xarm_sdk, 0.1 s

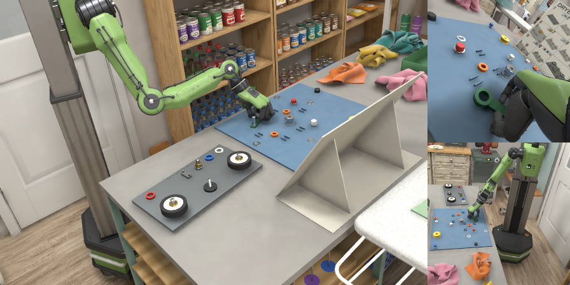R 525 -401 4, 1 1 -100, 65 -76 0, 7, tips 18 31 107, 18 61 108, 7 44 66, -10 41 58. Base. Camera 15 -1589 760, 22 81 -54, 94 -33 -12
arm.set_servo_cartesian([525.4, -401.0, 3.9, -180.0, -1.1, 40.2])
arm.set_gripper_position(61)
arm.move_thumb(17.6, 30.7, 106.6)
arm.move_index(17.9, 61.5, 107.8)
arm.move_middle(6.5, 43.9, 66.3)
arm.move_ring(-9.8, 41.1, 57.9)
base.move(0.0, 0.0, 0.0)

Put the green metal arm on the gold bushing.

arm.set_servo_cartesian([525.3, -401.2, 11.8, -179.9, -0.9, 39.4])
arm.set_gripper_position(0)
arm.move_thumb(18.1, 40.4, 102.1)
arm.move_index(19.7, 50.3, 102.4)
arm.move_middle(6.5, 43.8, 64.1)
arm.move_ring(-9.8, 41.6, 57.0)
